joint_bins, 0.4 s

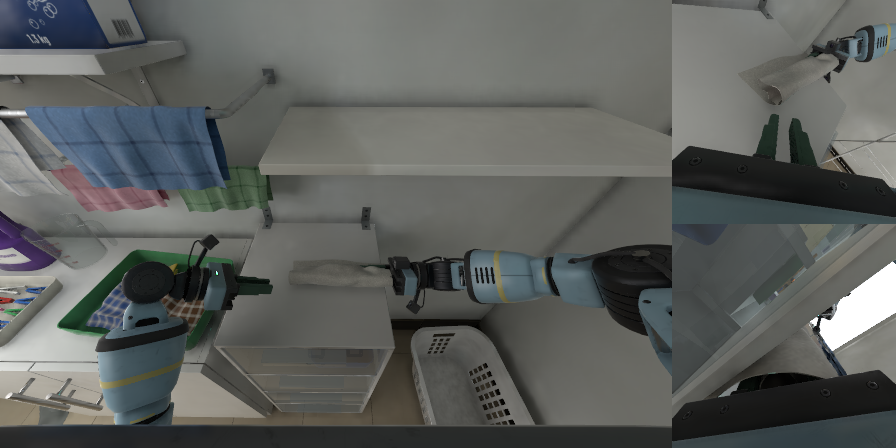R joints 95 35 -125 80 36 55 60, 485 -67 913, 3 100 -1, -90 3 44, 39. L joints 26 7 10 119 63 -100 152, 433 163 941, 28 -80 -53, -79 -51 34, 16. Torso joints 471. Base. Head 0 43. Camera 153 0 1396, 73 0 -68, 0 -100 0

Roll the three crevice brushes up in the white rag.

133 127 127 127 129 130 189 68 129 128 128 129 128 128 129 37 127 128 128 128 128 128
